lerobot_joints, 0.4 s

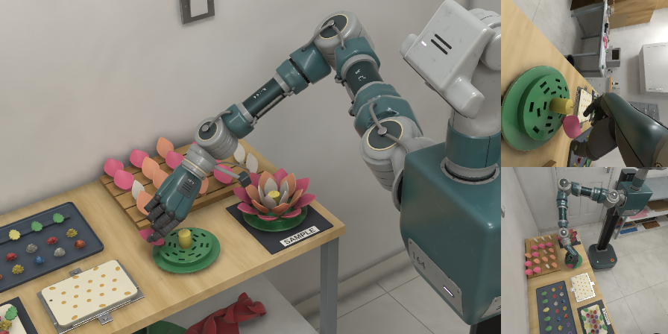R joints 60 110 -93 105 -13 20 33, 402 -510 66, 61 -33 -72, 49 87 0, 33, tips 14 14 125, 15 79 125, 7 44 74, -9 40 66, -22 39 60. Torso joints 663. Base. Camera 659 681 1035, -30 -76 -57, -91 40 -5
{"j1.pos": 60.4, "j2.pos": 109.9, "j3.pos": -93.0, "j4.pos": 105.3, "j5.pos": -12.6, "j6.pos": 19.9, "j7.pos": 33.2, "grip.pos": 34, "thumb_x.pos": 14.5, "thumb_y.pos": 13.5, "thumb_z.pos": 124.5, "index_x.pos": 14.8, "index_y.pos": 79.3, "index_z.pos": 125.5, "middle_x.pos": 6.5, "middle_y.pos": 43.7, "middle_z.pos": 74.4, "ring_x.pos": -9.4, "ring_y.pos": 40.2, "ring_z.pos": 65.7, "little_x.pos": -21.7, "little_y.pos": 39.1, "little_z.pos": 59.6, "t1.pos": 662.9, "forward.pos": 0.0, "left.pos": 0.0, "turn_left.pos": 0.0}

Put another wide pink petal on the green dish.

{"j1.pos": 53.6, "j2.pos": 113.1, "j3.pos": -84.3, "j4.pos": 106.9, "j5.pos": -14.7, "j6.pos": 18.9, "j7.pos": 41.0, "grip.pos": 35, "thumb_x.pos": 14.6, "thumb_y.pos": 14.1, "thumb_z.pos": 124.5, "index_x.pos": 14.8, "index_y.pos": 79.9, "index_z.pos": 125.5, "middle_x.pos": 6.5, "middle_y.pos": 43.7, "middle_z.pos": 74.5, "ring_x.pos": -9.4, "ring_y.pos": 40.0, "ring_z.pos": 65.1, "little_x.pos": -21.4, "little_y.pos": 39.2, "little_z.pos": 59.0, "t1.pos": 662.9, "forward.pos": 0.3, "left.pos": -0.1, "turn_left.pos": 0.0}
